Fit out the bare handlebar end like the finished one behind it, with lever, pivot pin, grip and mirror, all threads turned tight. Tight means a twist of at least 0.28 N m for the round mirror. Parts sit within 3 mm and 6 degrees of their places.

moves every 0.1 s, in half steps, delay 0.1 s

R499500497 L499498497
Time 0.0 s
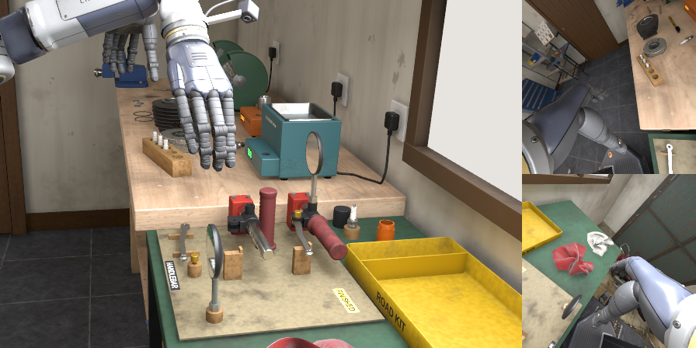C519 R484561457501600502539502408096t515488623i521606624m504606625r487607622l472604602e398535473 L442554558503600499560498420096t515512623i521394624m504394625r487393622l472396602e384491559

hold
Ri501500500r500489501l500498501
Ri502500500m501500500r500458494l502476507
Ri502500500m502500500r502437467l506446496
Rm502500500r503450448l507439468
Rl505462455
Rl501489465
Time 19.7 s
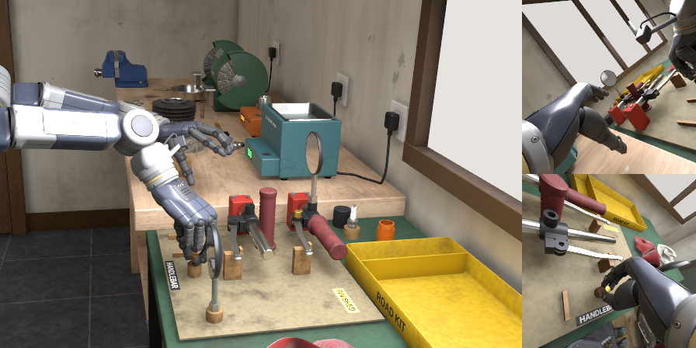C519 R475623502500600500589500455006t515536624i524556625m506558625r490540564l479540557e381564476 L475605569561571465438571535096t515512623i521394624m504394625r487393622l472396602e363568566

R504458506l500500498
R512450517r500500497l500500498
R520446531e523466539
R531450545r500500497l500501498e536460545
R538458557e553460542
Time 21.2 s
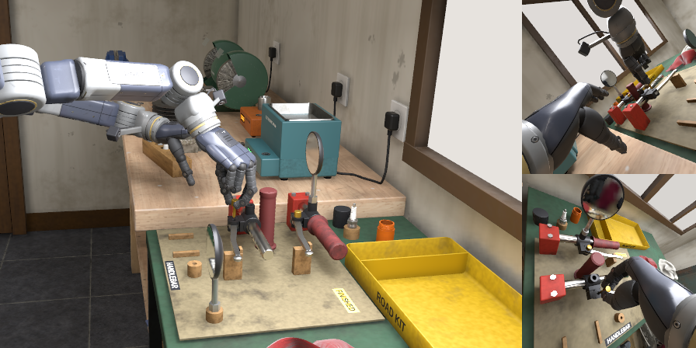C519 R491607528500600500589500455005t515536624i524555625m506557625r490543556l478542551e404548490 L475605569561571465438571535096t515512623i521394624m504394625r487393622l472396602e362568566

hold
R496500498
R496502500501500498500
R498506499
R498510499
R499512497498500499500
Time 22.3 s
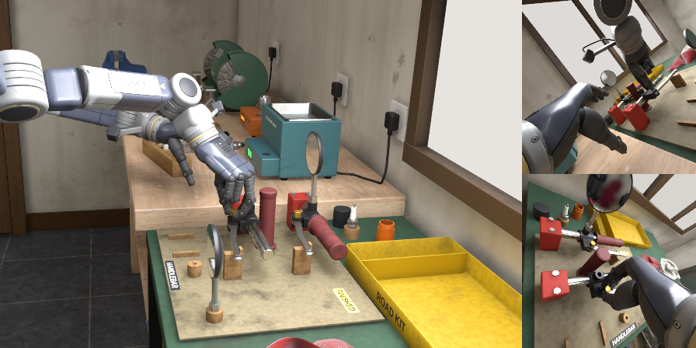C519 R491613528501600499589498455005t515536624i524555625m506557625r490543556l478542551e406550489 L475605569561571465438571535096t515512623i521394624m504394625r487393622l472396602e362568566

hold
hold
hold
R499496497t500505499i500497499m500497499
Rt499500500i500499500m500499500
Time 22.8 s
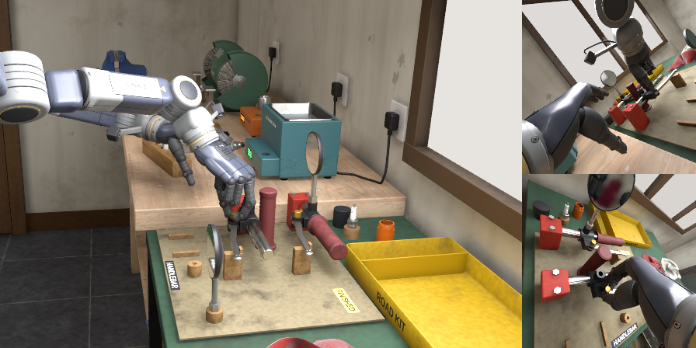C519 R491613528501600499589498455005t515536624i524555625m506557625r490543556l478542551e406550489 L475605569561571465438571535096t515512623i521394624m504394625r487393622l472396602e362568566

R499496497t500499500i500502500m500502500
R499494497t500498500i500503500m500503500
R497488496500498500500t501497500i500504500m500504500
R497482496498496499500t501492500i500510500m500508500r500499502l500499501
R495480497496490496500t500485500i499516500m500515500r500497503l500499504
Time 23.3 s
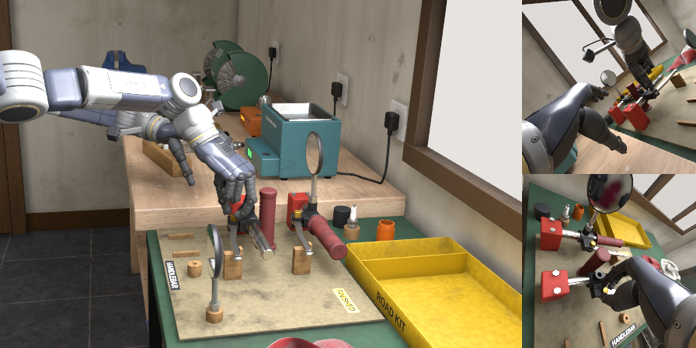C519 R491611528502600499590498456016t515531624i524560625m506562625r490543556l478541551e405550489 L475605569561571465438571535096t515512623i521394624m504394625r487393622l472396602e362568566

R493478496492482494500t500483500i499518500m500518500r500498506l500499503
R488482496490474493500i500514500r500499504l501499505e470508498
R488486496487470491500r500500503l500500503
R487490495485470490500r500500502l500500503
R486490497485468490500t500499500r500500502
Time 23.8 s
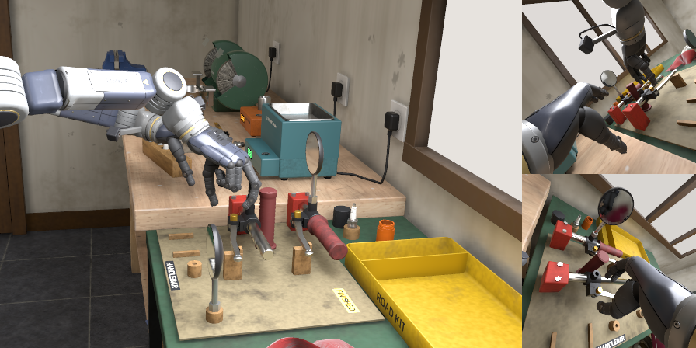C519 R488607528511599489597487480051t515514624i524580625m506580625r490540563l478540557e396553487 L475605569561571465438571535096t515512623i521394624m504394625r487393622l472396602e362569566

R486490497487466491500r500500502
R487490498487468491500r500500502l501500501
R487490498485468490500r500500502
R487490500485468490500
R487490500485468490500l500499501e475514483
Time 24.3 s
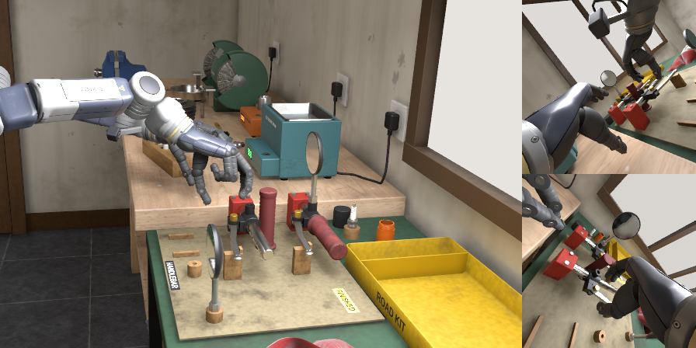C519 R486604528524595481597478514052t515513624i524580625m506580625r490540565l479540559e388560481 L475605569561571465438571535096t515512623i521394624m504394625r487393622l472396602e362568566

R488490501487468491500
R490490502487468491500
R494490504485468490500
R498494504485466490500
R503496504485468490500
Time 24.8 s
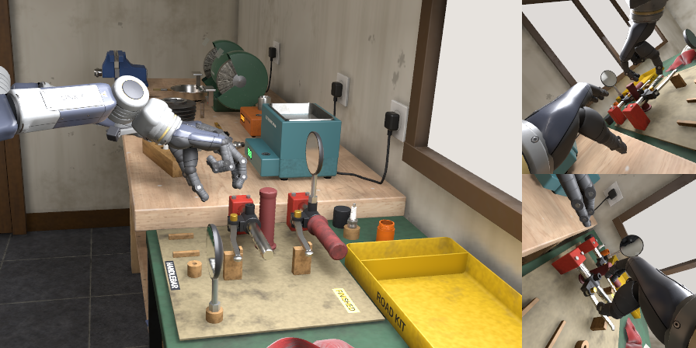C519 R484601529540589478585474547052t515513624i524580625m506580625r490540566l478539560e383564476 L475605569561571465438571535096t515512623i521394624m504394625r487393622l472396602e362568566

R506498505485468490500
R508500506487466491500e502508492
R510502503487468491500e502508492
R509502500487468491500
R509504500485468490500
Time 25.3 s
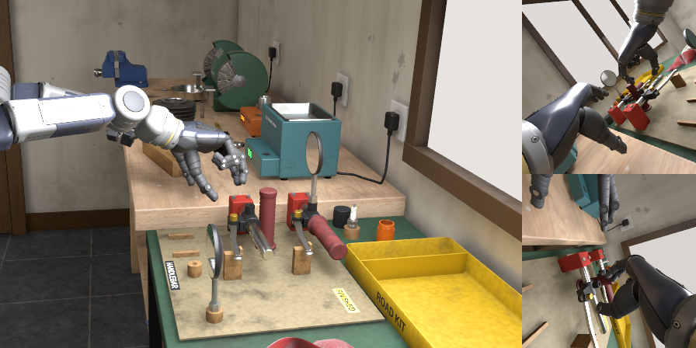C519 R487602531554582480563476574052t515513624i524580625m506580625r490540566l478539560e383568472 L475605569561571465438571535096t515512623i521394624m504394625r487393622l472396602e362569566

R512504499485468490500
R512504499485466490500
R510504498485466490500
R510502498487468491500
R510504498487468491500
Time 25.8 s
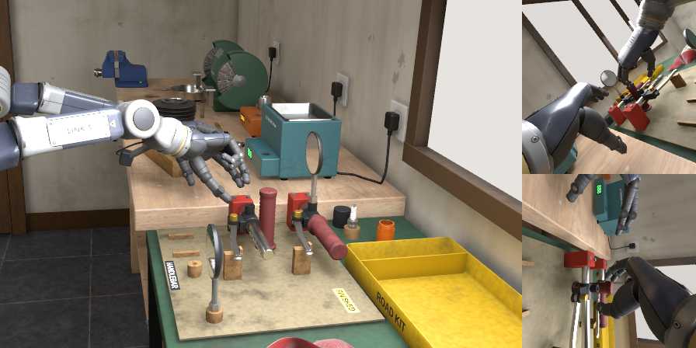C519 R491603532567573488535484592052t515513624i524580625m506580625r490540566l478539560e389574465 L475605569561571465438571535096t515512623i521394624m504394625r487393622l472396602e362569566

R510506498485466490500
R512504499485466490500
R512504499487468491500
R510504498488470494500
R508502497489474495500
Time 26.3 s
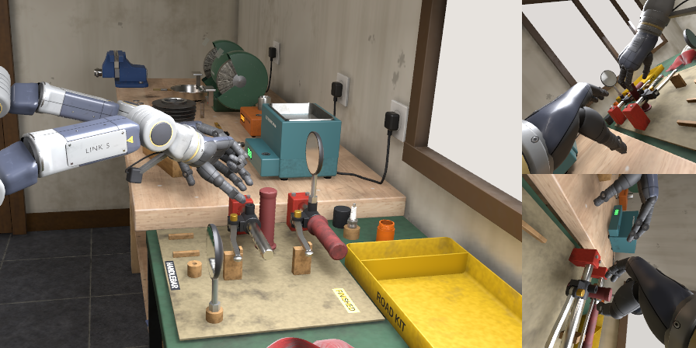C519 R495604533575566500504496600052t515513624i524580625m506580625r490540566l478539560e398579458 L475605569561571465438571535096t515512623i521394624m504394625r487393622l472396602e362569566

R504502497492482494500
R502500496496490496500
R501500498498494499500
hold
R499498497
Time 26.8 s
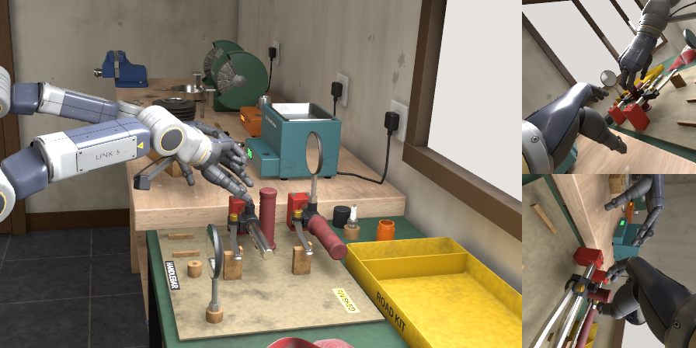C519 R496604533576565505494500600052t515513624i524580625m506580625r490540566l478539560e401580457 L475605569561571465438571535096t515512623i521394624m504394625r487393622l472396602e362569566

hold
hold
R510506498t500504500i500496500m500496500
R520514501i500498500m500498500
R528520503t500508499i500496500m500496499r500500498l501500498
R533526501t500501500i500499500m500499500r500500501l501500500
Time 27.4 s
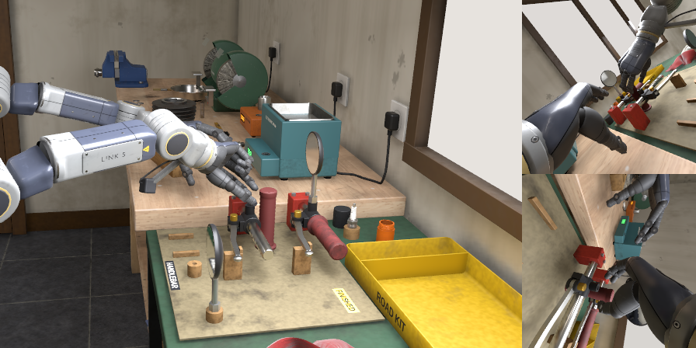C519 R500607534576565505494500600044t515518624i524577625m506577625r490540565l479539559e404579458 L475605569561571465438571535096t515512623i521394624m504394625r487393622l472396602e362569566

R531526500t500504500i500497500m500497500r500500499l500500499
R527522500t500499500i500499500m500499500r500500501l500500501e520490514
R519516498t500503500i500497500m500498500e516490513
R513508497t500499500i499500500m500500501e512494508
R506504496i500501500m500500501
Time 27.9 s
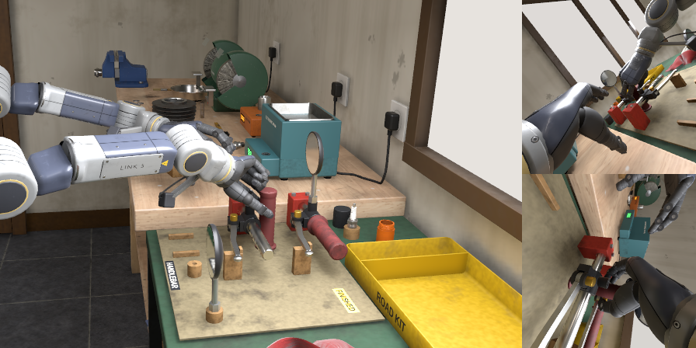C519 R507613534576564505494500600039t515520624i524574625m506575625r490540565l479539559e408576461 L475605569561571465438571535096t515512623i521394624m504394625r487393622l472396602e362568566

Rt500498500i500501500
Rm500500499r500500501
hold
Rt500504500i500496500m500495500
Rt500505500i500495500
Ri500495500m500495500
Rt500504500i500495500m500494500
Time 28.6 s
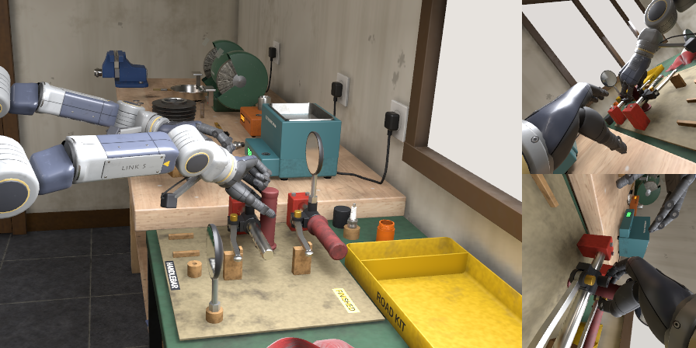C519 R507613534576564505494500600034t515522624i524571625m506571626r490540565l479539559e409576462 L475605569561571465438571535096t515512623i521394624m504394625r487393622l472396602e362569566

Rt500504500i500495500m500494500
Rt500499500i500495500m500495500
Rt500501500i500499500m500499500
Rt500506499i500497499m500498499r500501500l500500499
R500504496500500500500t501510498i499496499m500496498r500500497l500500497
Rr500500497l501500497
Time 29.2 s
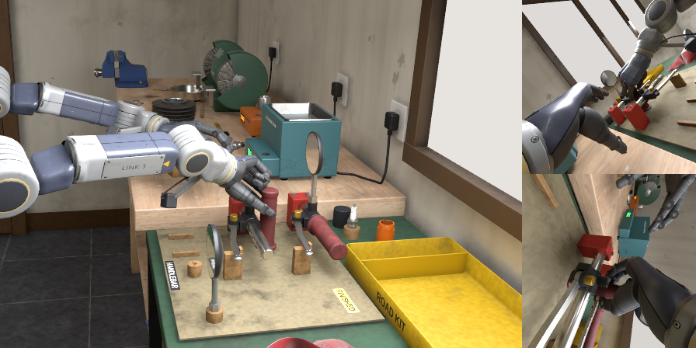C519 R507613534576564505494500600028t515524624i524568626m506566626r490540564l479539559e409576461 L475605569561571465438571535096t515512623i521394624m504394625r487393622l472396602e362569566

Rt501510498i499495499m500496499r500500497
R499494497501502503500t501509498m500496499r500500497l501501498
R499484497503504504500l500500498
R504470496504508506500t500507499r500500497l500500498
R510460494505514512500t500506499i500496499m500497499l500500498
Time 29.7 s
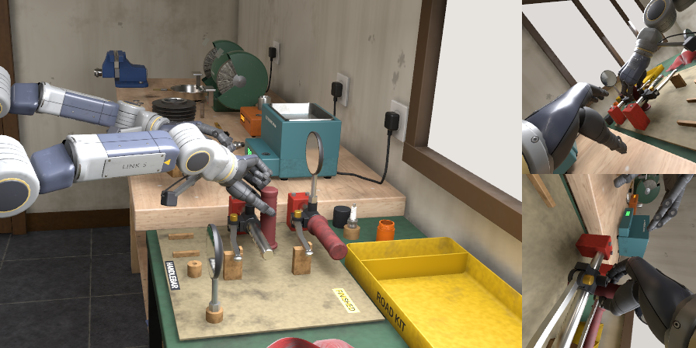C519 R507611534575566504496499600026t515525624i523567626m506565625r490540560l479539555e408576463 L475605569561571465438571535096t515512623i521394624m504394625r487393622l472396602e362569566

R513454491509518518500r500501498
R516454486512522522500t500508499l500501499
R518456478512526522500t500509498i499495499m500496499l500501499
R517460471512526522500r499501499l500501499
R515466465512526522500t501509498l500501499e507474530
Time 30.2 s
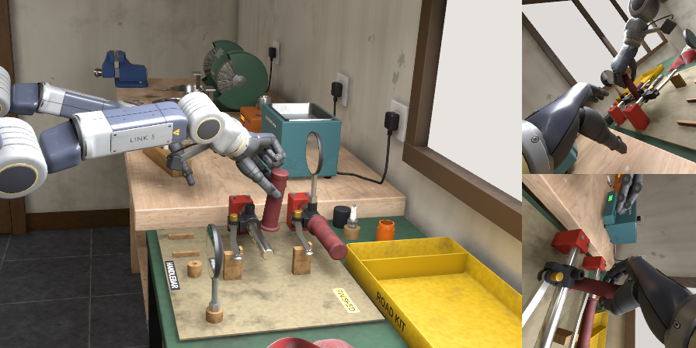C519 R511600530562578497517490598026t515525624i524567626m506565625r490541558l479541553e410570471 L475605569561571465438571535096t515512623i521394624m504394625r487393622l472396602e362569566

R516470459512526522500r500501499l500501499
R515474458512526522500r500501499l500501499
R515478454511526523500
R514484451512524524500
R514488451513526522500
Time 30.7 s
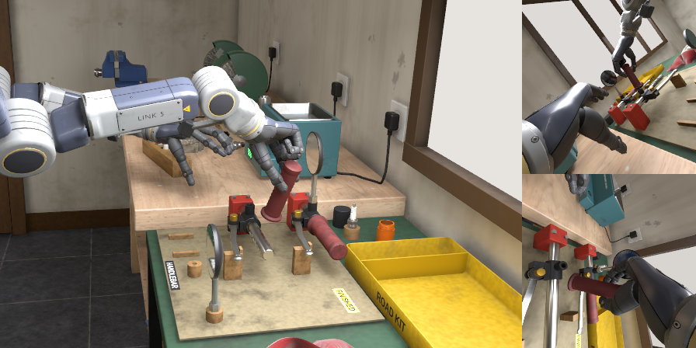C519 R515593519542591493543486589026t515525624i523567626m507565626r490542556l478542551e413564476 L475605569561571465438571535096t515512623i521394624m504394625r487393622l472396602e362569566

R512492450512526522500
R510492449512526522500e520478514
R509496446511526523500e520478514
R508498448511524523500e522482509
R507502447512524522500t501507499m500497499e524484505
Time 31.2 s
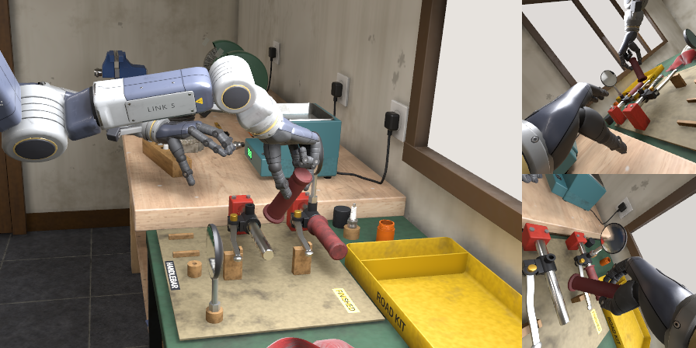C519 R517592506520598497567489574026t515525624i523567626m507565626r490543556l478542551e418560479 L475605569561571465438571535096t515512623i521394624m504394625r487393622l472396602e362569566

R507504447512526522500t501506499i500496499
R505506446511526523500r500500501l501499501
R504508448511526523500
R503510450512526522500
R501514449512524522500
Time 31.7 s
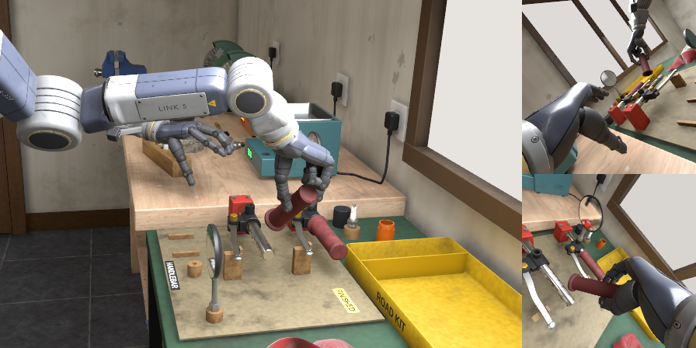C519 R518594492498600506584499554027t515524624i524567626m507565626r490542557l479541552e424557479 L475605569561571465438571535096t515512623i521394624m504394625r487393622l472396602e362568566

R498518450512524522500
R498520452513526522500
R497524453512526524500
R494528459511524523500e525488495
R491532464512524522500
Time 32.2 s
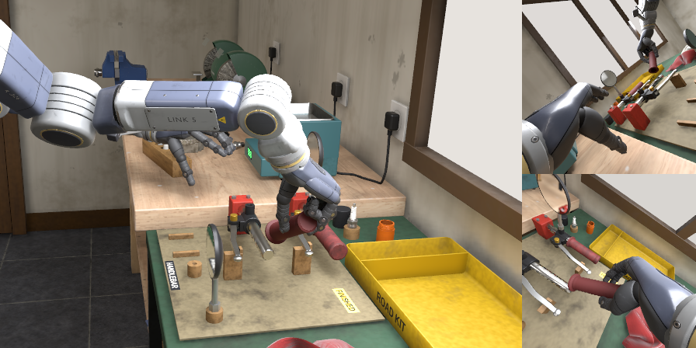C519 R517600480479596520594514533027t515524624i524567626m507565625r490542557l479541552e431554478 L475605569561571465438571535096t515512623i521394624m504394625r487393622l472396602e362568566

R487534469512526522500
R485536477510524521500
R485536486509520518500
R487528495507516513500
R490516502504510509500
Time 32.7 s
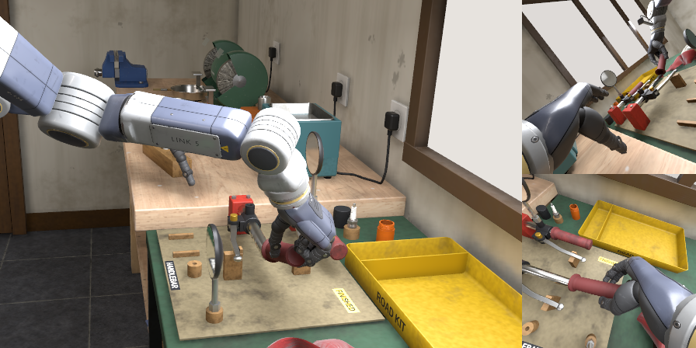C519 R514610474468588535595529514027t515524624i524567626m507565625r490542557l479541552e433555476 L475605569561571465438571535096t515512623i521394624m504394625r487393622l472396602e362568566

R491508504502504505500
R496502503502502501500
hold
R498498499500500500500
hold
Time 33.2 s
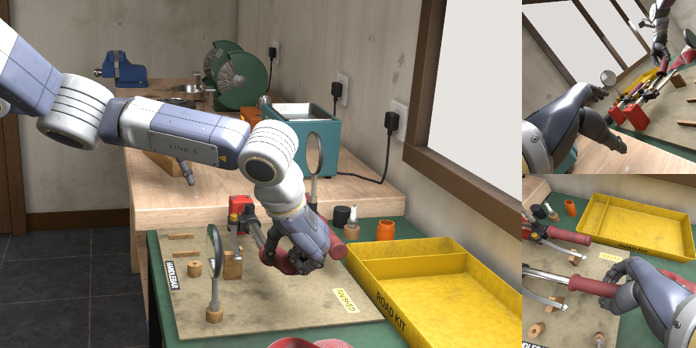C519 R513612475466586538594532511027t515524624i524567626m507565625r490542557l479541552e433555476 L475605569561571465438571535096t515512623i521394624m504394625r487393622l472396602e362568566

hold
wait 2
R497500501
R494500504499498502500
R492502507501498503500
R496502507
